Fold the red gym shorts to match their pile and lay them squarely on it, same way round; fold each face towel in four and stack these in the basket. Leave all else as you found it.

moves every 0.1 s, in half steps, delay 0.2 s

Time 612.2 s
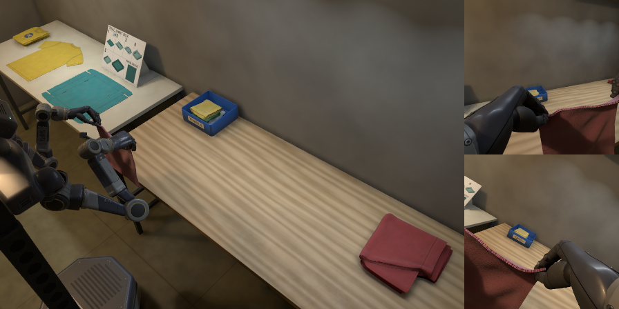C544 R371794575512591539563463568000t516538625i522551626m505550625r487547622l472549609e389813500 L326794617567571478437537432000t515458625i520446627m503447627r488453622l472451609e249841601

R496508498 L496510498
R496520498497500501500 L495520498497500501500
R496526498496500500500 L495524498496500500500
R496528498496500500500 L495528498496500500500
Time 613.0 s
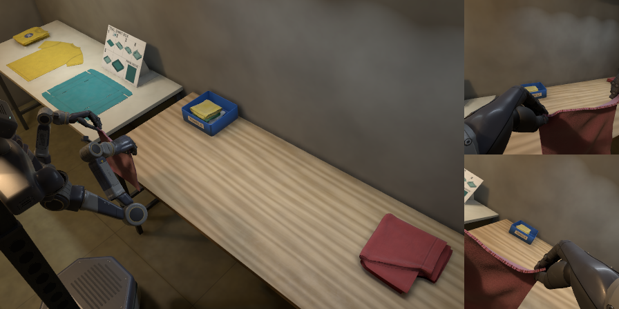C544 R370803575512593535563466570000t516538625i522551626m505549625r487547622l472549609e385820496 L325803616566571474437533430000t515458625i520446627m503447627r488453622l472451609e247847589

R497546501495500502500e483524475 L498548499494500504500
R500548500494500504500 L501550503493500506500
R502550501491500505500 L505544504492500507500
R505550504490500507500 L509538510491500509500
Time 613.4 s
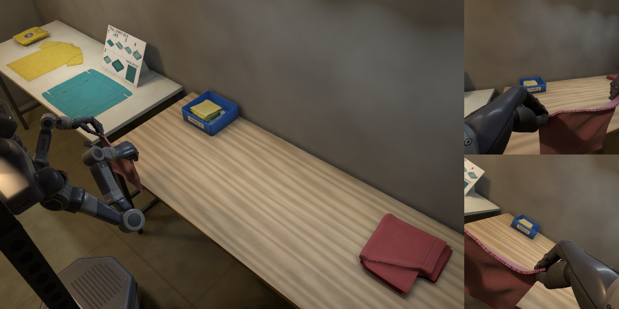C544 R370813575511595531564470571000t516538625i522551626m505549625r487547622l472549609e381825492 L324813616564571471436529429000t515458625i520446627m503447627r488453622l472451609e245850580

R512540512491500509500 L519530522491500509500
R521530522491500509500 L529522533491500509500
R530522535490500509500 L538518543491498509500
R540518544490500509500e521476527 L542516549490498507500
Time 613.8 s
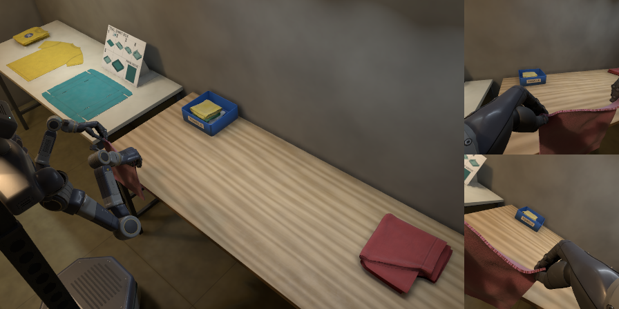C544 R372823577505597524566479572000t516538625i522551626m505549625r487547622l472549609e378828490 L328821620559573466434519427000t515458625i520446627m503447627r488453622l472451609e246849583

R542516547491500509500e523474528 L542514547490500507500
R543514546492500507500 L540514544492500507500
R540514544493500506500 L537514540495500506500
R539514541496500505500 L535514540496498505500
